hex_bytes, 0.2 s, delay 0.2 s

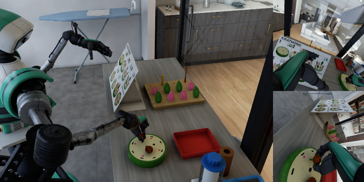R 5 785 831, 38 92 -3, 3 2 100, 25, tips 15 24 125, 24 63 126, 6 63 125, -10 42 59, -22 41 54. L -210 543 1218, 48 51 -71, -82 -2 -57, 96, tips 15 12 123, 21 -106 124, 4 -106 125, -13 -107 122, -28 -104 102. Base. Camera 867, -1 54 84, 100 3 0

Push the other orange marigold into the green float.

81C802848800800800E7C800800800800800800800800800800800800800800800800800800800800800000800800800800800800800800800800800800800800800800800800
